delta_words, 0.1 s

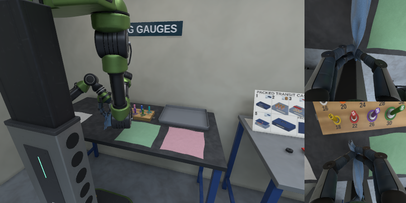R -242 430 1010, 4 99 13, 96 0 -29, 0, tips 0 -7 144, 12 7 146, -12 7 146. L -297 428 828, 1 100 4, 96 0 -29, 0, tips 0 7 144, 12 -10 145, -12 -8 146. Base. Camera 577, 0 38 93, 100 -1 0

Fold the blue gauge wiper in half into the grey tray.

R right 9 up 11 near 1 tipaway 1t500503499i500496499m500497499 L right 10 up 11 near 1 tipaway 0t500497499i500503499m500504499 B500500500
